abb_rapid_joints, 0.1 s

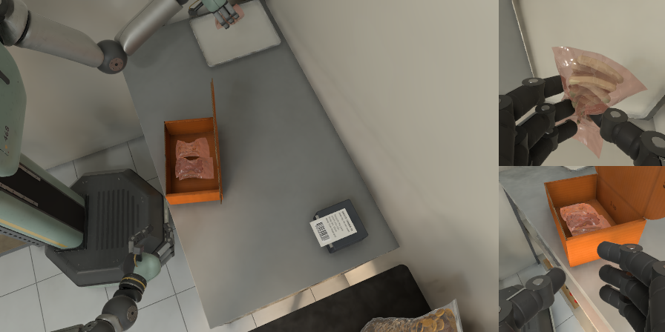R joints -23 53 16 115 -64 22 116, 398 -242 912, 29 85 -43, 95 -30 4, 30, tips 0 -24 144, 23 23 146, 0 23 146, -23 23 146. L joints 34 5 34 81 18 -88 -126, 656 506 874, 45 2 -89, -26 96 -11, 11, tips 0 15 144, 23 -22 147, 0 -14 147, -23 -10 146. Torso joints 747. Base. Camera 617 -489 1929, 4 37 -93, 99 -11 0
T_ROB_R: MoveAbsJ [-23.2,52.8,16.1,115.5,-63.8,21.6,116.0], vmax, fine, tool0;
T_ROB_R: g_MoveTo 29.8;
T_ROB_R: Set_thumb [0.0,-24.1,144.2];
T_ROB_R: Set_index [23.0,22.6,146.4];
T_ROB_R: Set_middle [0.0,23.4,146.2];
T_ROB_R: Set_ring [-23.0,23.1,146.3];
T_ROB_L: MoveAbsJ [33.5,5.0,33.8,80.8,17.7,-88.3,-125.5], vmax, fine, tool0;
T_ROB_L: g_MoveTo 10.9;
T_ROB_L: Set_thumb [0.0,15.1,144.5];
T_ROB_L: Set_index [23.0,-22.1,146.6];
T_ROB_L: Set_middle [0.0,-13.5,146.8];
T_ROB_L: Set_ring [-23.0,-10.2,146.0];
Set_torso [747.1];
Set_base [0.0,0.0,0.0];

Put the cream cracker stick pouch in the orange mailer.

T_ROB_R: MoveAbsJ [-23.2,52.7,16.0,115.4,-63.8,21.7,115.9], vmax, fine, tool0;
T_ROB_R: g_MoveTo 30.0;
T_ROB_R: Set_thumb [0.0,-24.5,144.4];
T_ROB_R: Set_index [23.0,22.5,146.4];
T_ROB_R: Set_middle [0.0,23.2,146.2];
T_ROB_R: Set_ring [-23.0,23.2,146.3];
T_ROB_L: MoveAbsJ [26.3,-0.3,31.9,93.7,17.6,-91.5,-125.2], vmax, fine, tool0;
T_ROB_L: g_MoveTo 0.0;
T_ROB_L: Set_thumb [0.0,11.1,142.8];
T_ROB_L: Set_index [23.0,-20.3,145.8];
T_ROB_L: Set_middle [0.0,-10.3,145.9];
T_ROB_L: Set_ring [-23.0,-9.2,146.0];
